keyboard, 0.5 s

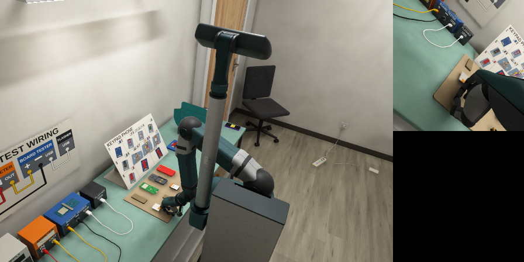R -42 1142 932, 1 100 3, -87 0 50, 0, tips 18 37 107, 18 56 108, 6 43 74. Base. Camera 1150, 5 55 84, 100 -9 0

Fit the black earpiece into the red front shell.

> r8 thumb 1 2 -2 index 1 -2 -2 middle 0 0 -5
